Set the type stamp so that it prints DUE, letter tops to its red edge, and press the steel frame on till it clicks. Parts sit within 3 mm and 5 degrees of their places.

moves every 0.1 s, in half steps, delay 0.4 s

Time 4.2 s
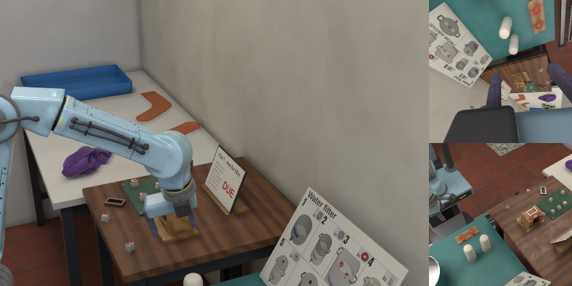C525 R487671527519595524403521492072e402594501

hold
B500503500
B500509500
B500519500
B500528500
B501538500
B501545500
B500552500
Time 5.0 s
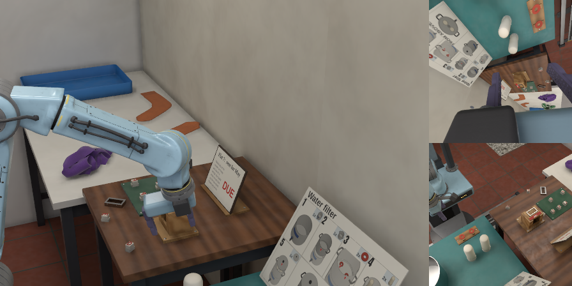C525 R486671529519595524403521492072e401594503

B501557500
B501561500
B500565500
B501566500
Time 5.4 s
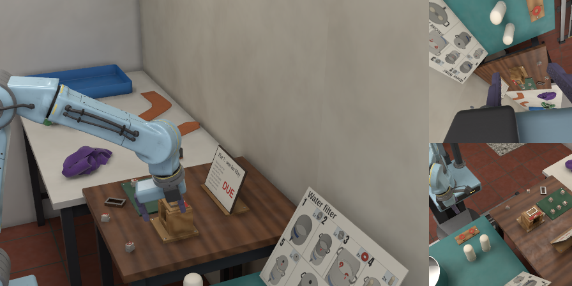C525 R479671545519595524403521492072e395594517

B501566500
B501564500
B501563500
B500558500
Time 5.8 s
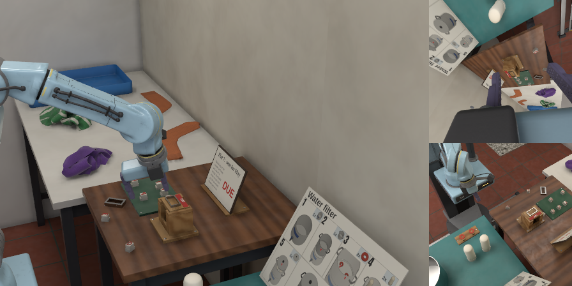C525 R468671570519595524403522492072e385594541

B500555500
B501548500
B501540500
B500532500
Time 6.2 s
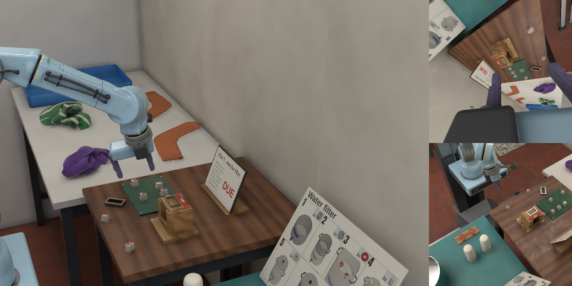C525 R457671596519595524403521492072e373594567

B500524500
B500514500
hold
hold
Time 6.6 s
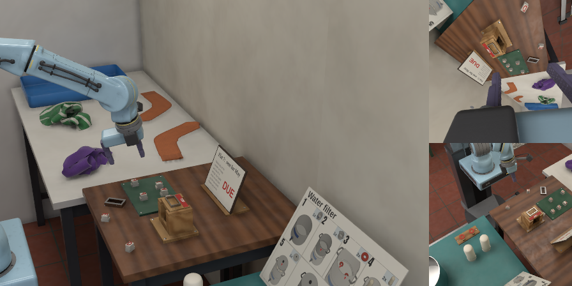C525 R449671614519595524403521492072e365594587

hold
hold
hold
hold
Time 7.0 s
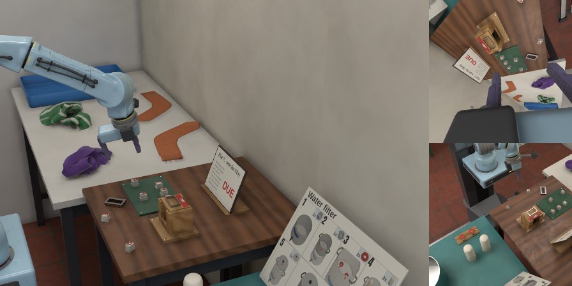C525 R447671619519595524403522492072e362594593

R505504507499498494460
R512512518498496488460
R523530540492492475460
R534548557485488462462
R537564566481486463500
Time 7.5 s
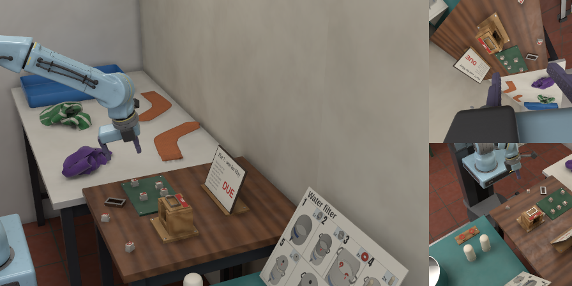C525 R447671619519595524403521492072e362594593

R535576566476486472500
R534588570470484484500
R532594573464484499500
R532600571456486512500
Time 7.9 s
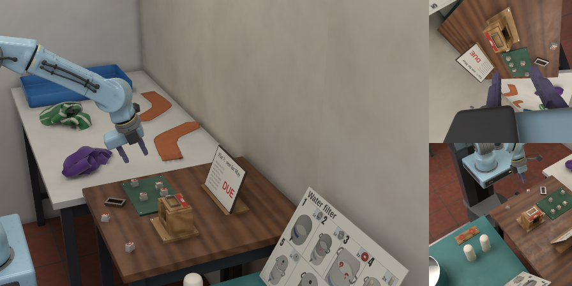C525 R452677627535592520409538484038e364595596

R529598565452488525500
R526596560452490536500e591594598
R519596547463492533500e582594578
R514600532472494524500e567590566
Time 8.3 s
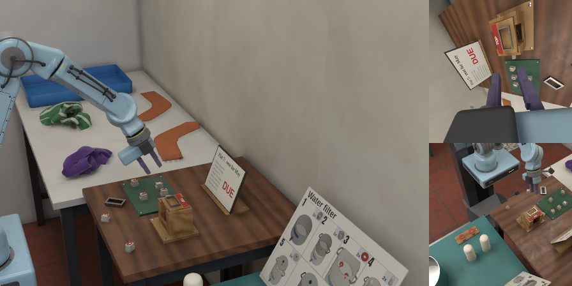C525 R459696642544590505416542465026e377601612

R505588519484496514500
R503572507
R500544498
R500522498
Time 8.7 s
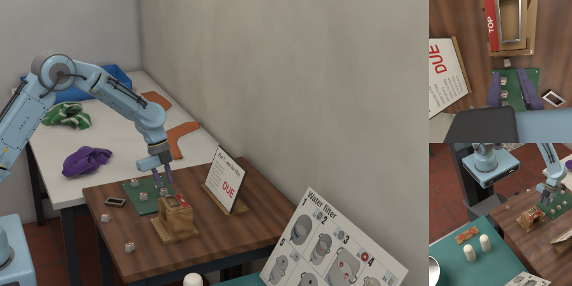C525 R465717654523595477414509449026e396620634

R500508500
hold
hold
R498508500
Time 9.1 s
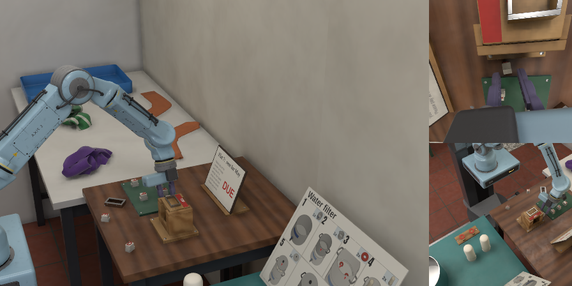C525 R466733657518594470415499448026e403632641

R498516498502498500500
R501524496
R501526494502498498500
R501522496
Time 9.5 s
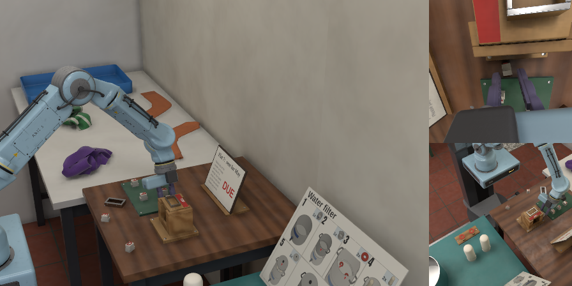C525 R466734657518594471415500448026e403632641

R500512498500500500500
hold
R500502500
hold
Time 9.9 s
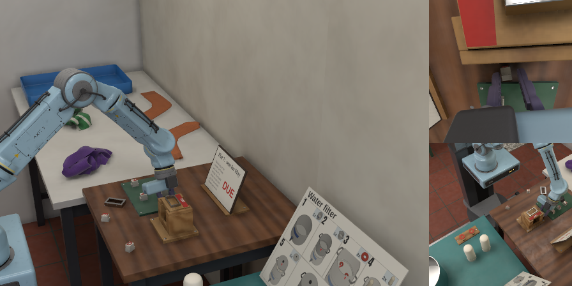C525 R466739656519594472416501446026e405634642

hold
R498500500500500500484
hold
R498500500
hold
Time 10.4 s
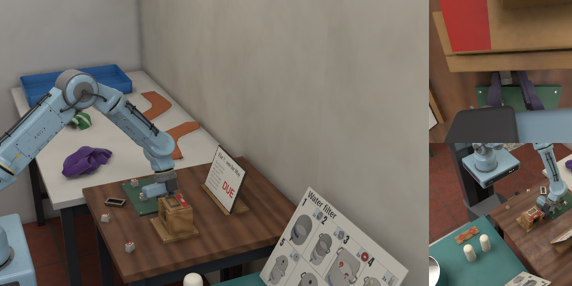C525 R466740656519594472416501446026e405635642

hold
hold
R500500500500500500490
hold
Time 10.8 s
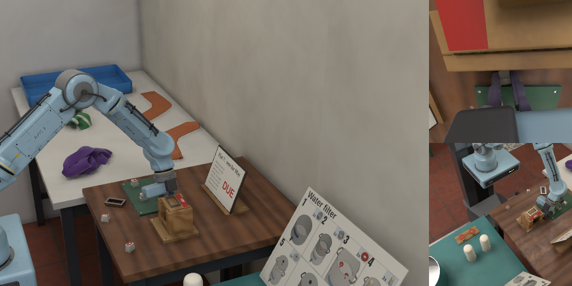C525 R465740656519594472416501446015e405635642

hold
R494484497500502500500
R483468491500506500500
R451468475500514500500
R419480458500524500500
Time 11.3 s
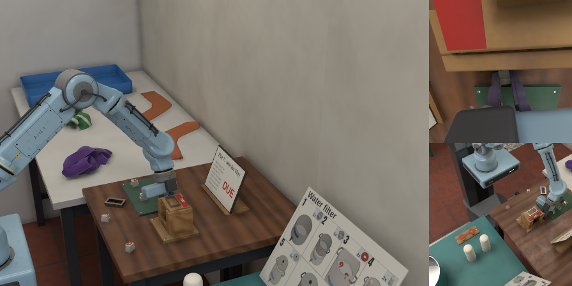C525 R465740656519594472416501446015e405635642

R402492452500530500500
R402504450498530500500e458464494
R423520459498524502500
R445528472498518502500
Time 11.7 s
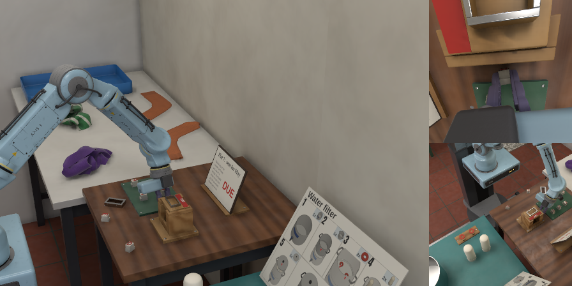C525 R460736653517594471413501451015e401629641

R473520488500510500500
R490506497
hold
hold
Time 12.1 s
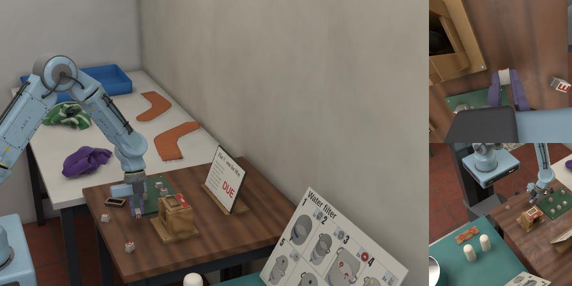C525 R441736643511594468405501470015e392622640

hold
R500504500
R500508500
R500510500
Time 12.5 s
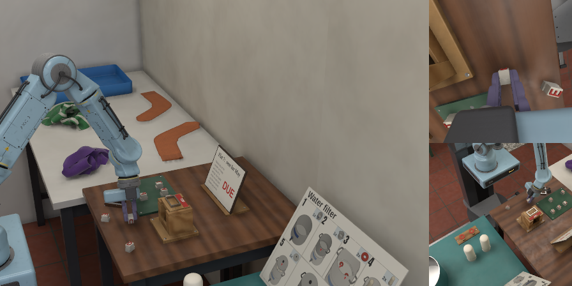C525 R437739641510594467403501474015e392622641

R500510500
hold
hold
hold
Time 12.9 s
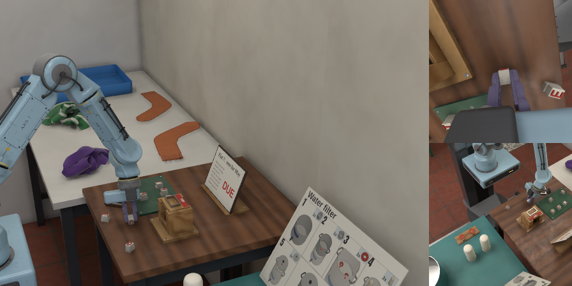C525 R437740641510594467403501474015e392623641

R500500500500500500511
hold
hold
hold
hold
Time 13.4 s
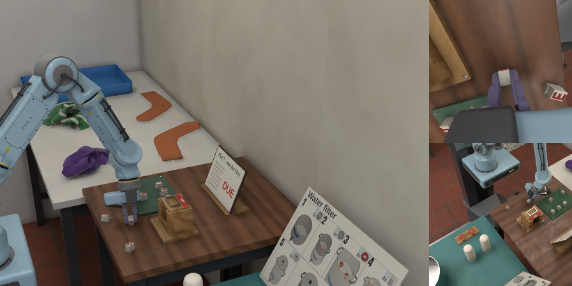C525 R437741641510594467403501474015e392624642

hold
R502496500
R504490501
R504474501504500501500
R502462500510500499500
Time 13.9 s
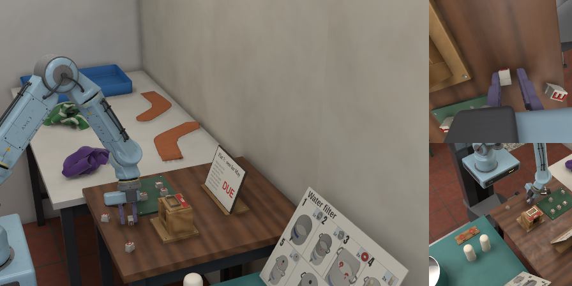C525 R437741641510594467403501474026e392624642

R500464498528498500500
R502472498547496499500e505454412
R505476495553498499500e512458403
R503486496542498500500e521474412
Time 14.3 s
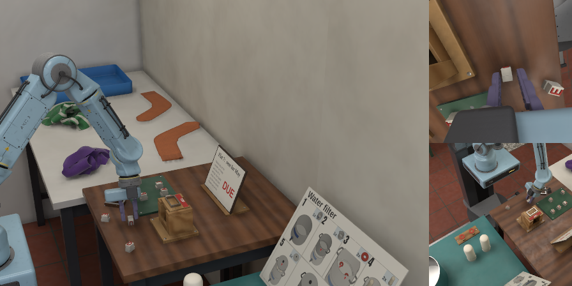C525 R438737641510595469403501474026e392622640

R502496498534498503500e528488421
R500500498532498505500
R502498498532498503500e537502414
R503500496530498502500
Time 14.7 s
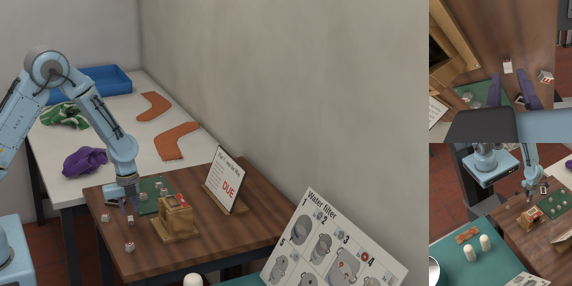C525 R438731641511599500404511474026e392613623

R500500498532498505500e538514404
R501500496533498509500
R501498496533498511500e541530395
R501498496533496513500
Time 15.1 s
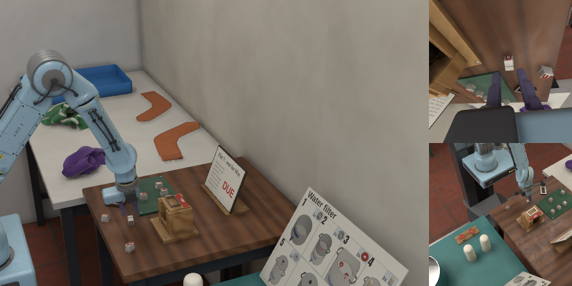C525 R439731640509597523404515476026e398611606

R499498496534496513500e534542406
R501498494538496516500
R499496494549494527500
R499500490558490535500
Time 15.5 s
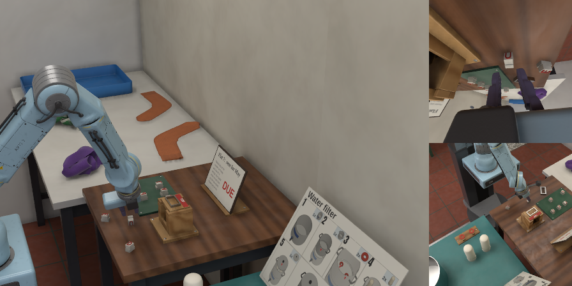C525 R439730640503589545403514478026e407616586

R501516490546492529500
R499526496526496516500
R498520500511498508500
hold
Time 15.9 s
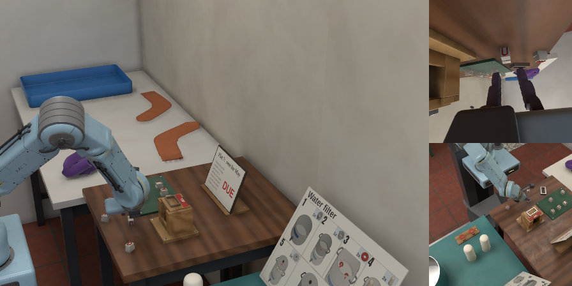C525 R439729638487570571403505477026e414627564

hold
hold
R500508502500498498500
R497516506
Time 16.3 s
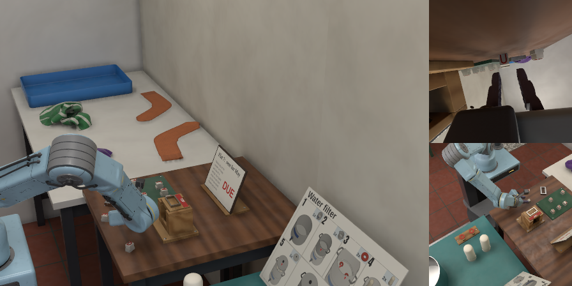C525 R439733637478554581403499475026e421643550

R497522510
R496524512
R499520508
R499512504
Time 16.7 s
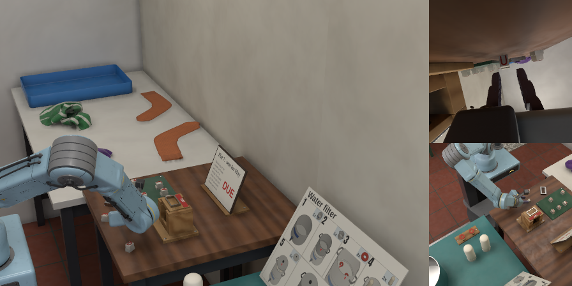C525 R439734637478554581403500474026e421644550

R500506502
hold
hold
hold
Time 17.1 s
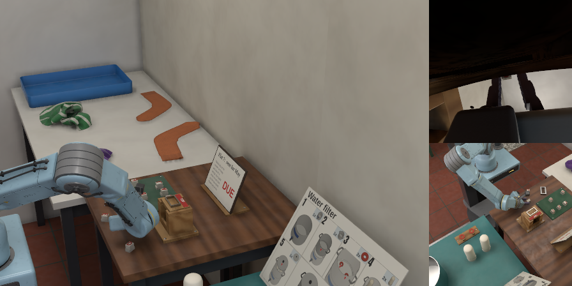C525 R438739639478554581403500474026e424649551

R498500500500498498484
R496500499
R498500500500500500500
hold
hold
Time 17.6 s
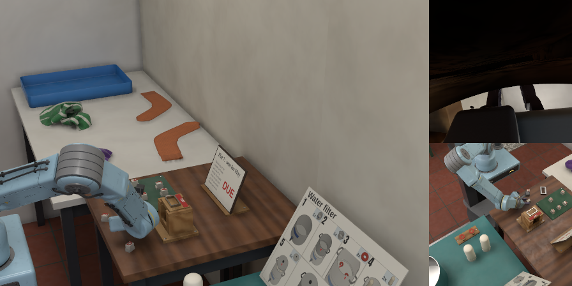C525 R438739639478554581403500474026e425649551

hold
R500500500500500500490
hold
hold
R500480500500500498500
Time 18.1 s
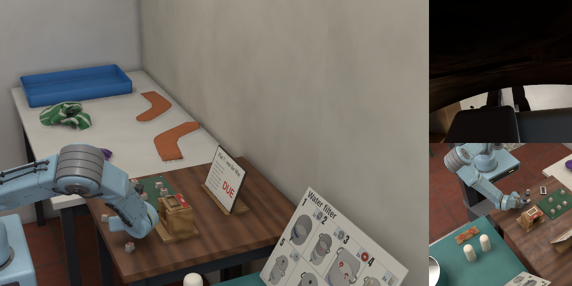C525 R438739639478554581404500473015e425649551

R502454498499498494500
R510418497495494477500
R518390499494488459500
R527384498488480440500
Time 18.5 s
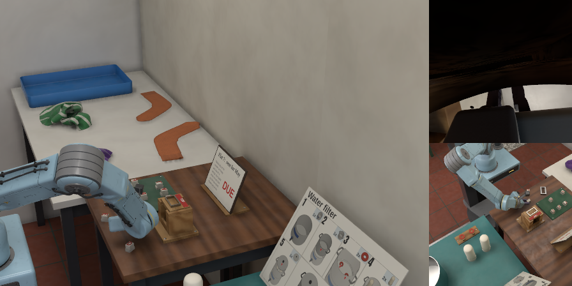C525 R438739639478554581404501473014e425649551

R537392497481472422500
R543430496476466416500
R545468496470462413500
R545492496466460414500
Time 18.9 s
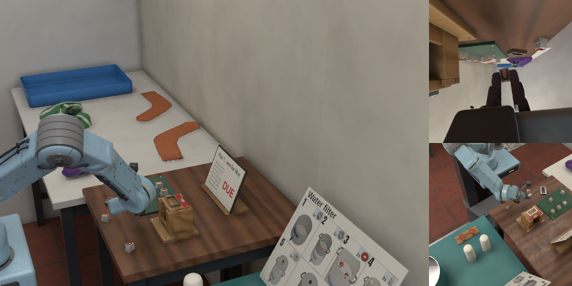C525 R441720639486562577408521467014e415633553

R543498494461460418500
R544502492455460423500
R545502494450458424500
R539500496453464435500
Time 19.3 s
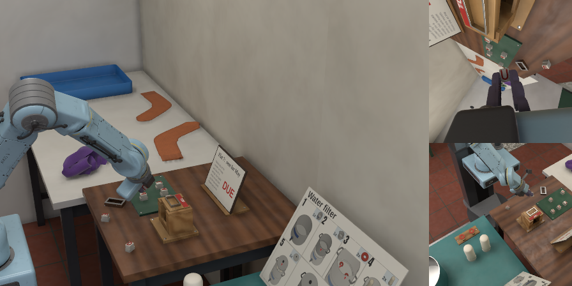C525 R450707638512577563449559438014e400615561

R533498495454468443500
R531498494455472451500e482484586
R529500494456476457500
R523508493462482466500
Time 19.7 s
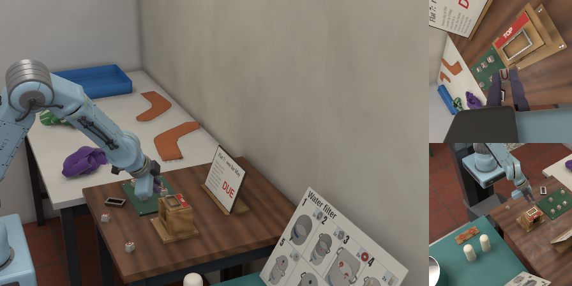C525 R459707637542579545506547412014e395609574

R512520498479490481500
R505526497491496493500
R503518496496498497500
hold
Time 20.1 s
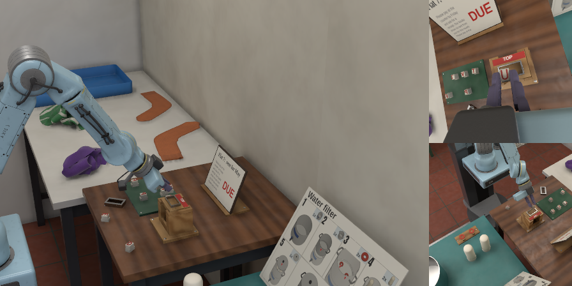C525 R466706636561573530536509407014e391605592

hold
hold
hold
hold
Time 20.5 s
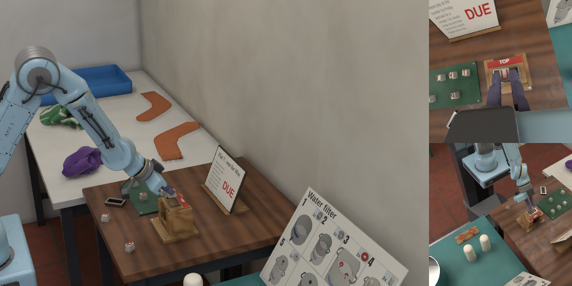C525 R467710636565571527539500408014e393607598

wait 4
R500502500
R500508500
R502510500
R502510500
R502510500
R502512500
R502512500
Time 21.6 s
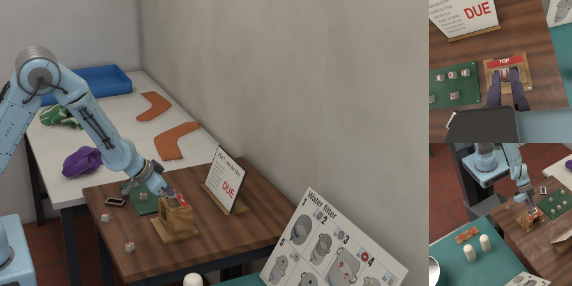C525 R467711636565571527539500408014e394607598

R500512500
R500510500
R500506500
hold
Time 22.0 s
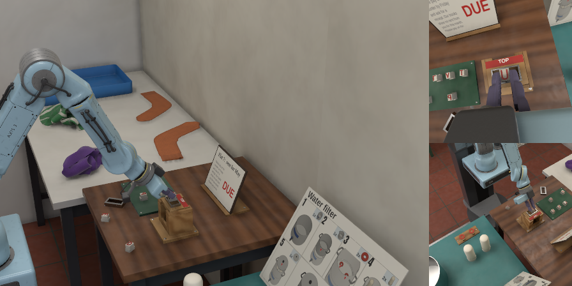C525 R468713636565571527539500408014e396609598

hold
R500502500500500500510
R500502500500500500508
hold
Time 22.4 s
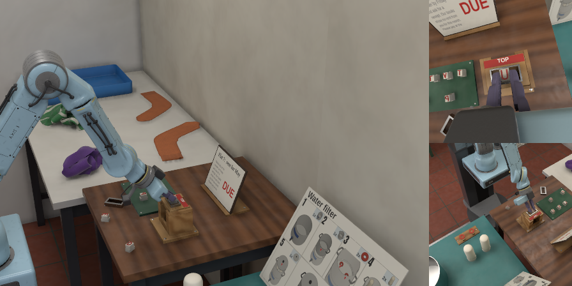C525 R468715636565571527539500408014e398610599

hold
hold
hold
R500496502500500500507
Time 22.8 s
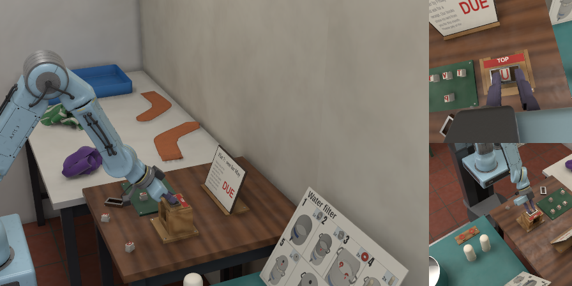C525 R468716636565571527539499408023e398610599

R497490504
R493482503
R488476502495496503500
R457484506487480508500
R423496513480464515500
R396502517475450519500
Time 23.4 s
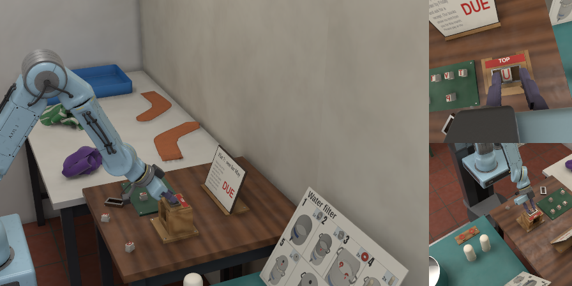C525 R467714636565571527539500408030e397609599

R380506521473440520500
R370522520475434521500
R370542522481432521500
R376568521487434520500
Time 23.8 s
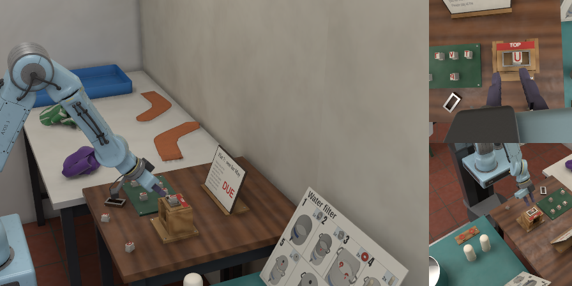C525 R456711638554579530556493417030e390605598

R388584518491440519500
R417576514496454514500
R450554509499472508500
R477526503
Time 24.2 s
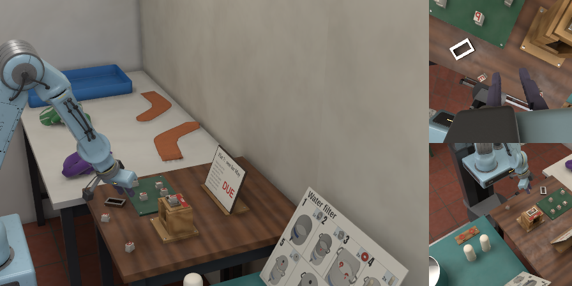C525 R428718643525590535589493455030e385602593

hold
hold
R500500500
R500502500
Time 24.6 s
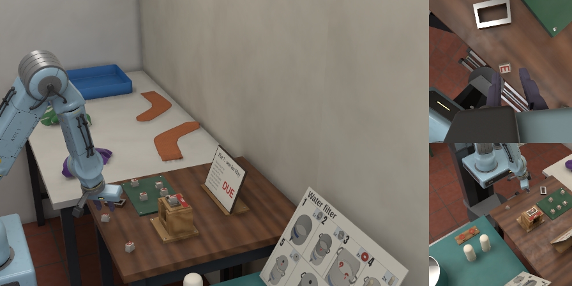C525 R413732645507593537598499482030e398609595

R500508500
R502516502500498502500
R502524502
R500526502
R500520502
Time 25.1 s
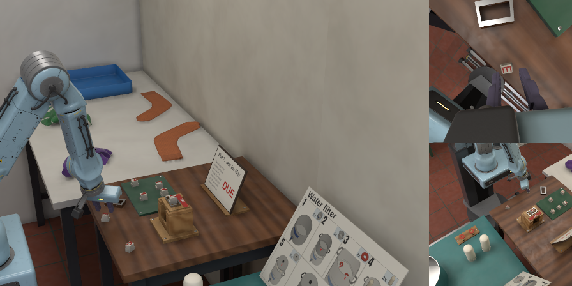C525 R412732645507593537598500482030e399610596

R500512502
hold
R500502500
hold
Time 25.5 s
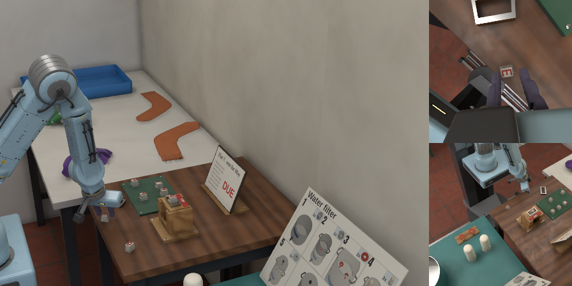C525 R412737646506593537599500483030e403613598

hold
R502498500502500500484
hold
hold
hold
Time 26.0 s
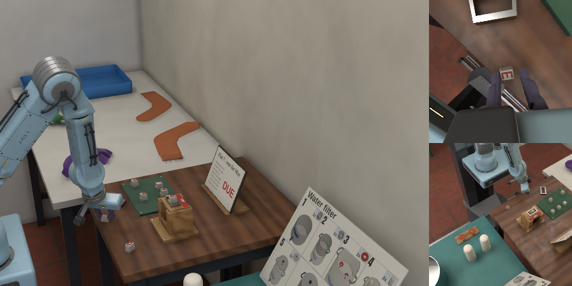C525 R413739646506593537599500483030e404614600

hold
R500500498500500500492
hold
hold
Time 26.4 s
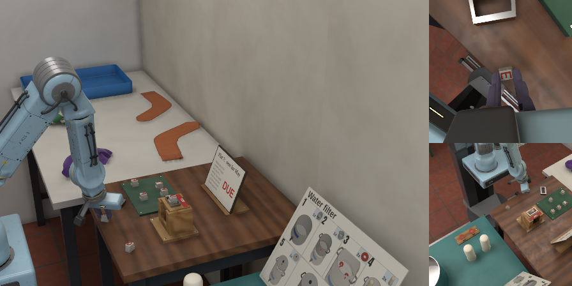C525 R413738646506593537599501483019e404614599

hold
R502478500
R504454501500504498500
R510420499500512498500
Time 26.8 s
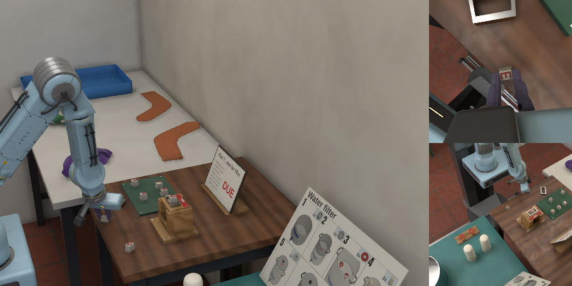C525 R413738646506593537599501483018e405614598

R518394501500524498500
R533386499502540498500
R540404500505550497500
R549440499508556497500
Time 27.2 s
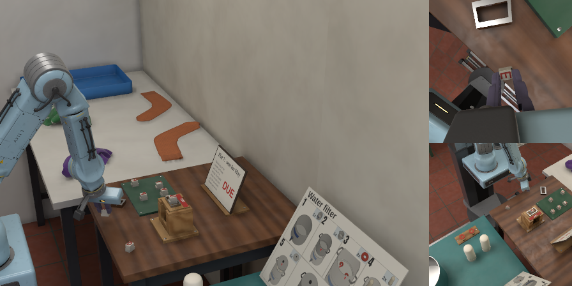C525 R413732646507593537598500481018e400611596

R547476499510556497500
R547494499510552497500
R543496498510550499500
R539498497510548501500
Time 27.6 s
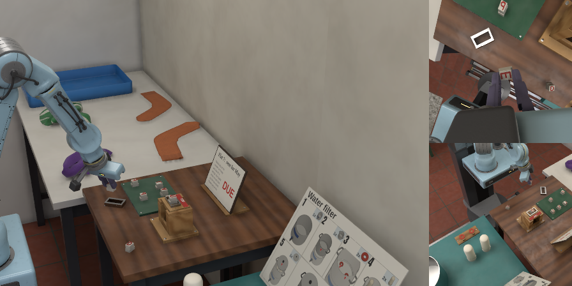C525 R421709645521591535587498451018e379599589

R539500497510548501500
R543500498510552501500
R545498496510556503500e499508546
R549500495511560508500e506510545
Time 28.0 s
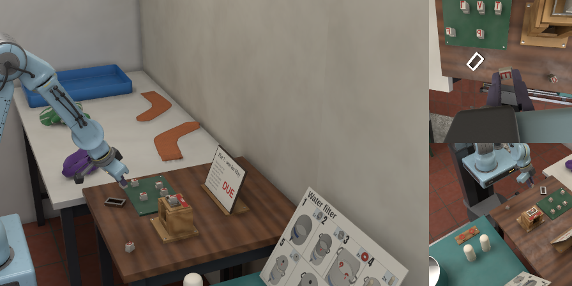C525 R430708645534589531562504421018e374598596

R564500489512580512500e512518560
R572500494510590516500e514524573
R564500493506584517500e515528575
R558502490502580516500e522534574
